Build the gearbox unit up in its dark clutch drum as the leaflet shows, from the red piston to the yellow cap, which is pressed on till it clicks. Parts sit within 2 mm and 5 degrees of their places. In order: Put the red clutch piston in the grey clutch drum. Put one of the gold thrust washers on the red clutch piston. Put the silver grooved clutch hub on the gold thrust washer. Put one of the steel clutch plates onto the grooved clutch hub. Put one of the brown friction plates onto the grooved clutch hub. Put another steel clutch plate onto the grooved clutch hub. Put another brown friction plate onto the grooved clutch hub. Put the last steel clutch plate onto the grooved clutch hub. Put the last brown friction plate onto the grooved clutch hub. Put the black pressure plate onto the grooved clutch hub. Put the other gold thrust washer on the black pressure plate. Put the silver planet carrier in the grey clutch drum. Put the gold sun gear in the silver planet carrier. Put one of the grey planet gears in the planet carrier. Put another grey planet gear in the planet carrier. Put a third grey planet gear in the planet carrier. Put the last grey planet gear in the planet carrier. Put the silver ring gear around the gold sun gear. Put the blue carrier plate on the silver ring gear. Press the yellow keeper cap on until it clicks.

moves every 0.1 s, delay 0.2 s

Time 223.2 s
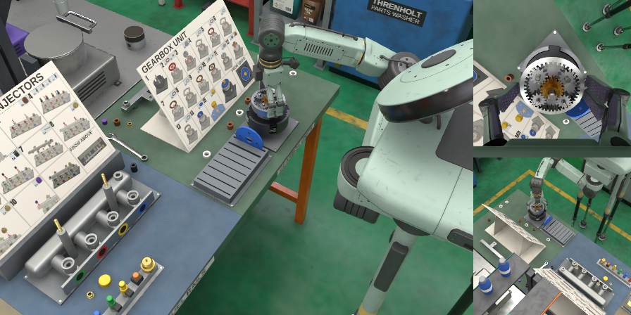C551 R518758519500600500528500404109e603720503

R494472500503492497460e485484499
R489482501505486495460e480487501
R484492502507480493460e475489503
R481497502508475491460e473491504
R479499502510472490460e472492503
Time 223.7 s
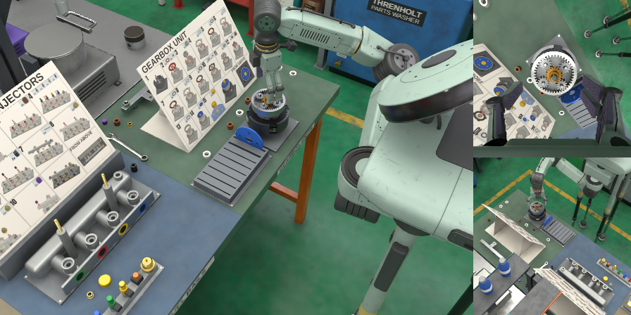C551 R514745519505600506543503410092e594712503

R478499502510471491460e474492501
R477499502511471491460e477493500
R477498502512471493460e482494500
R477498502512471494465e487496500
R477499502512472495500e492498500
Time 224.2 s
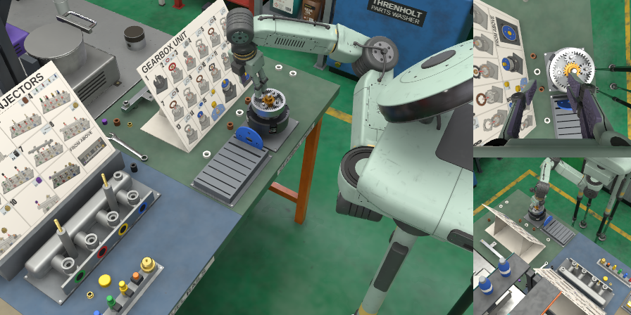C551 R502744521513595529584505445047e581708504

R476500502513471497500e497500500
R476500502513471499500e503502501
R476499501513471500500e507504502
R476499501513471501500e511508503
R477500502513471503500e514514504
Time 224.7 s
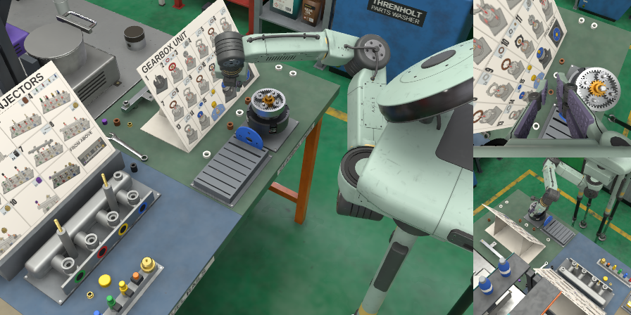C551 R491743522499585552600505493016e579708504

R477500502513471503500e513530511
R479500501512474503500e511531511
R481500501511478503500
R487500500508484502500
R492500500504490501500
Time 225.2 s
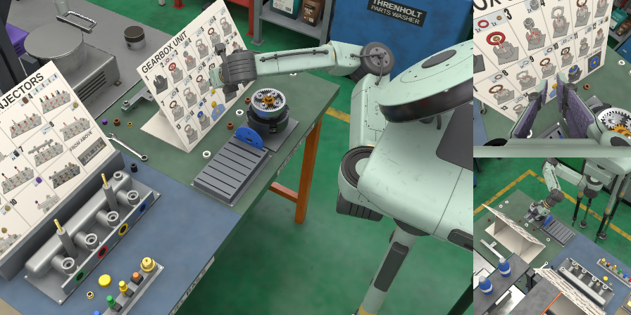C551 R477743523463569563587502550016e586719508

hold
R499500500500499501500
hold
hold
hold
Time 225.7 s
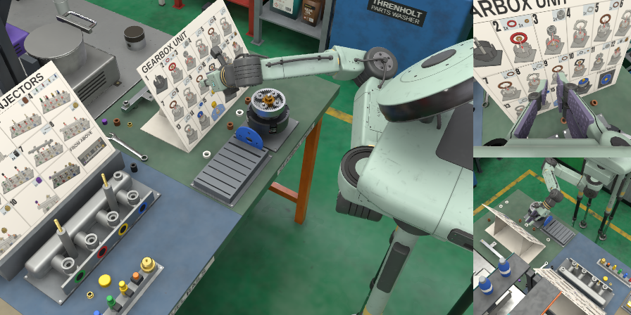C551 R474743523454564561580500560016e587722509

B494499500
B482499500
B469499500
B458499499
B449498499
B442498500
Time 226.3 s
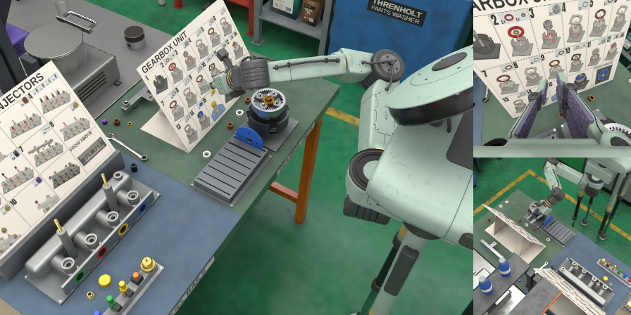C551 R480743520454564561580500560016e594722505

B437497500
B437497499
B439498499
B445498500
B451498500
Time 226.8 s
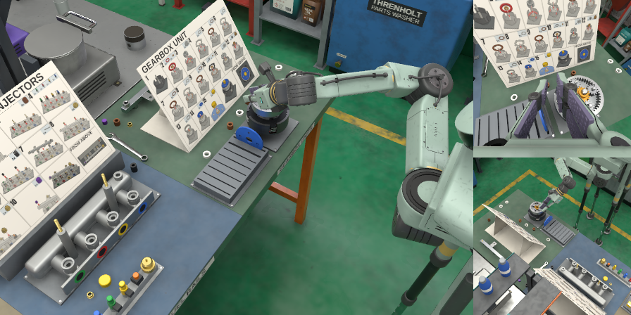C551 R512743503454564561580500560016e628722487

B460498500
B471499499
B484500499
hold
hold
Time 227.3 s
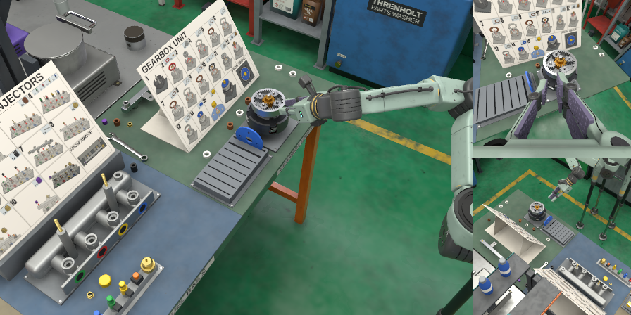C551 R531742493454564561580500560016e644722478

hold
hold
hold
hold
R499503500500497500500
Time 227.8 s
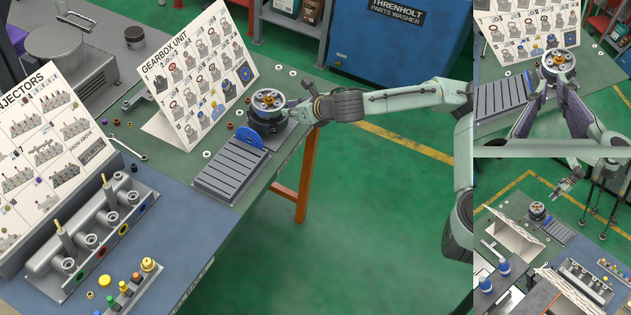C551 R531743492454564561580500560016e645722478

R499507500500494500500
R498514500500489500500
R497519499500485500500
R497521499500483500500
R497521499500483500500
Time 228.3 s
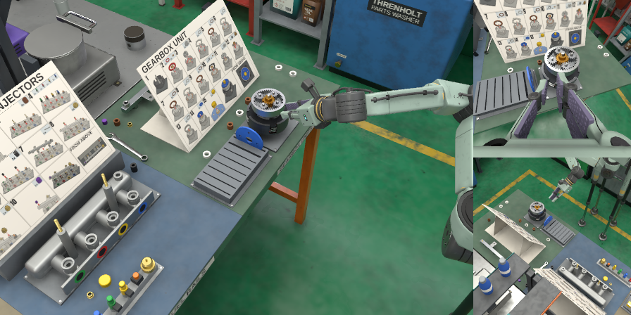C551 R531746492449564557574500567016e648726478

R498515499500487500500
R499509499500492501500
R499504499500496501500
R500501500
hold
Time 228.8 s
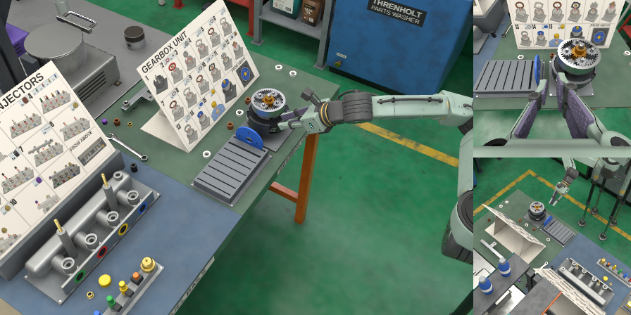C551 R529756492435564542554500584016e656739478

hold
hold
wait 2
R494504499500500499500
R487508497
R478513494
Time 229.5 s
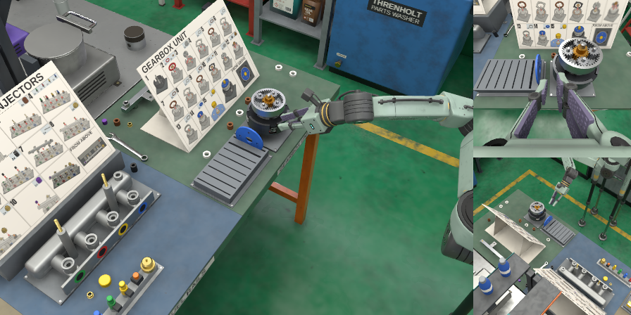C551 R529756491435564541554500584016e655739479

R471518492
R470519495e471502506
R475518500
R482514503
R490509504
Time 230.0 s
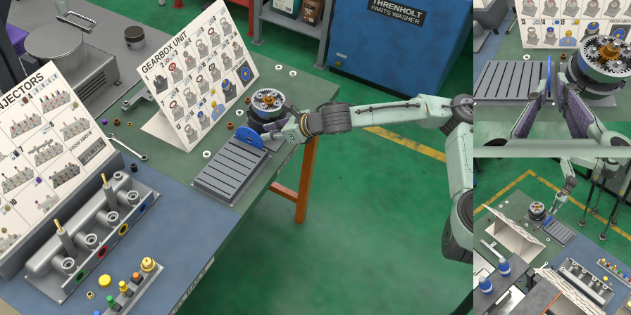C551 R515765490436565541554500584016e641740482

R495505503
hold
hold
R501500500500500500484
hold
hold
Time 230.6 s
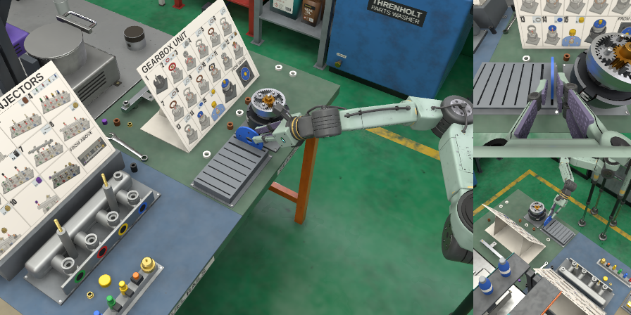C551 R512768491436564541554500584016e639742482

hold
hold
hold
hold
hold
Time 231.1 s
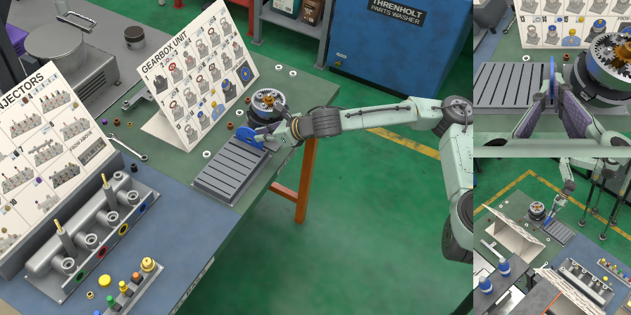C551 R512768491436565541554500584005e639742482

hold
hold
R500493500
R500485500
R499474499502500498500
R499464499505500497500
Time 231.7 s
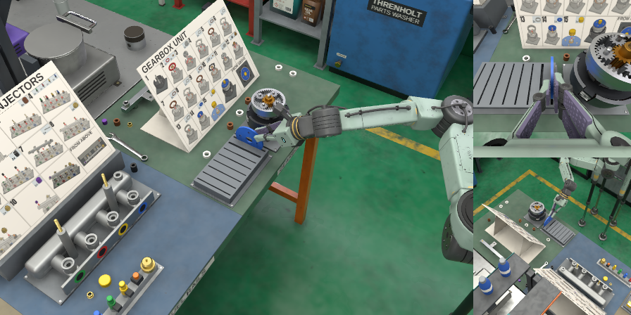C551 R512767491436565541554500584005e639741482

R499454498509500495500
R498449496512500493500
R498454497516500490500e483453488
R499462500519500488500e481463489
R503478505522500487500e481483494
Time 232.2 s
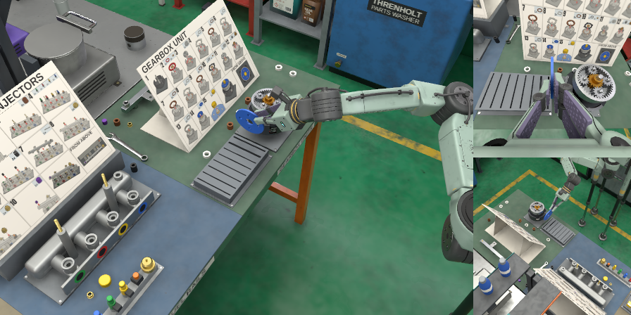C551 R511743490442564551553481583005e632720479

R504489508525500486500e482495498
R505496509526500485500e484494497
R506500509526500484500e486497498
R507503510525500484500e490495497
R508507512525500485500
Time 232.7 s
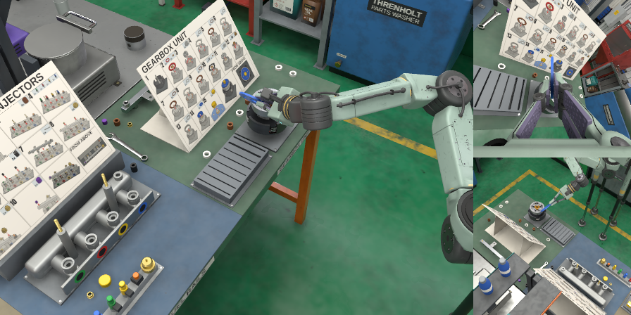C551 R513735492457552574543440567005e624715477

R509510515526500485500
R510513516525500485500e496502501
R511517516524500485500e496507503
R510520516522500486500e496501500
R509517513518500489500
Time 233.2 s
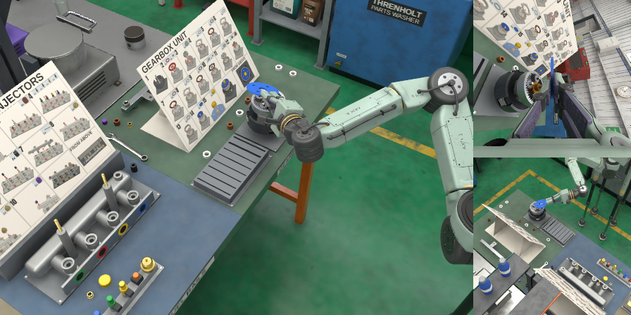C551 R518740500468519593516405525005e620712476

R506515508512500493500
R503515505507500496500
R501514503
R501508501
hold
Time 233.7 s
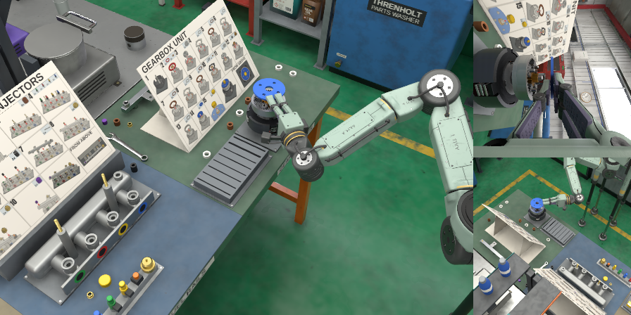C551 R521749506470500595500400500005e618713476

hold
hold
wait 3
R499502500498500499500
R499505500496500498500
R500505501495500499500
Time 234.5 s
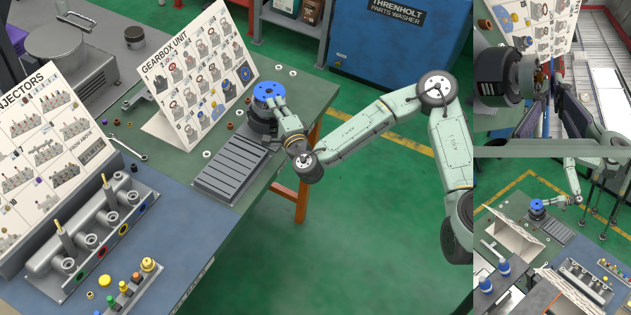C551 R522750506470500595500400501005e618714476

R500504501495500499500
hold
R500501500499500500500
hold
hold
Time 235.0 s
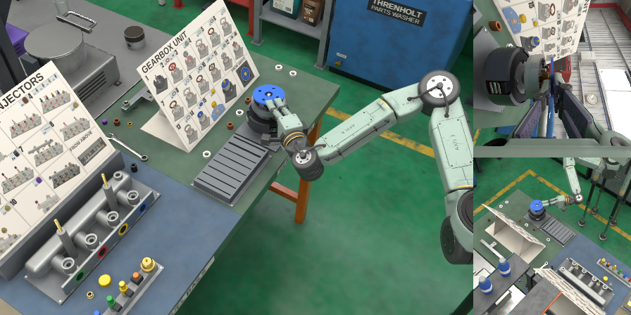C551 R521752506470508595498400508005e619714476

hold
R500501499
R501502499
R501503500
R500503501
hold
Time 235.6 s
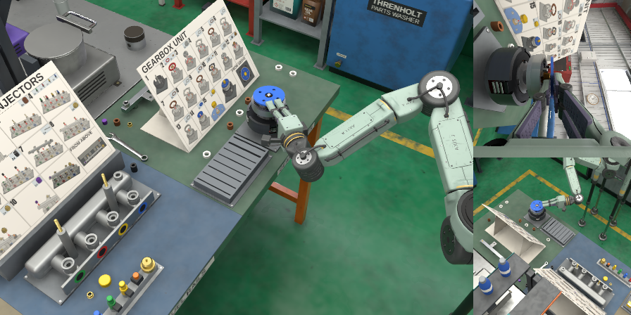C551 R522753506470508595498400508005e619714476

hold
hold
R500498500
R500497500499500500510
R500498500499500500506
hold
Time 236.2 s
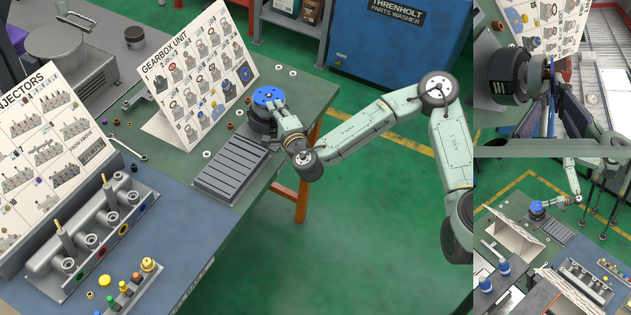C551 R521753506470509595498400509006e619714476

R500500500
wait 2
R501500496
R502500491
R503499489
R503499488
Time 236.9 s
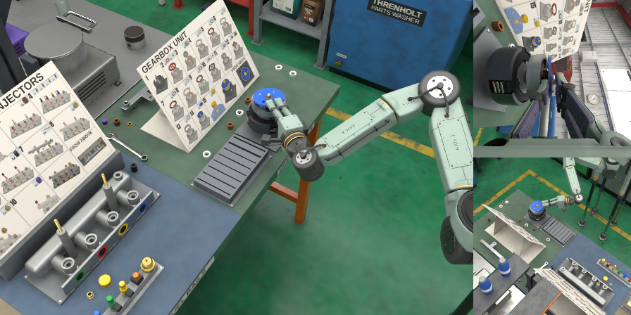C551 R522753505470509595498400509012e619714476

R503500487
R503501488
R503501487
R503500487
R503499483499501499500
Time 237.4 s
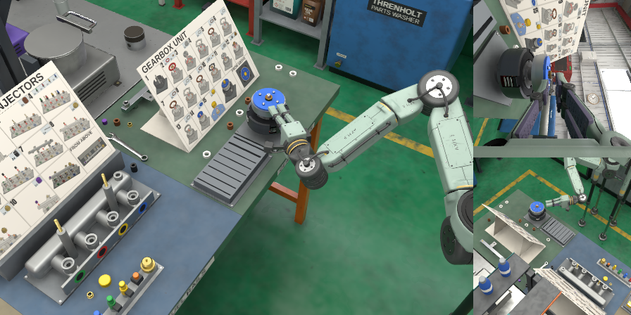C551 R523753498470509595498400509012e618714476

R504498480496501499500
R505497480491500497500
R504496482486500495500
R501494483480501495500
R498493481475504495532
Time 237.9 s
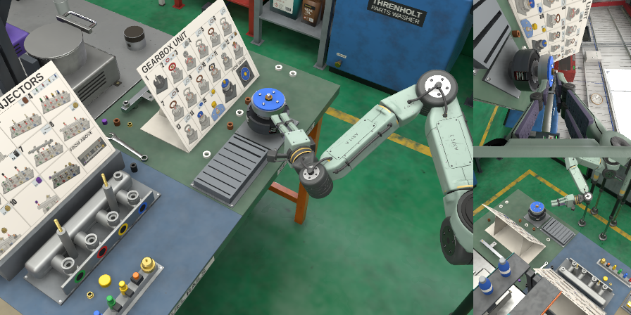C551 R526752488471519594495402519012e618712475

R491494474474509499500
R484496463476515503500e459495490
R479499455479520505500e447489481
R477499451482522507500e446487475
R475500450483523508500e448492474
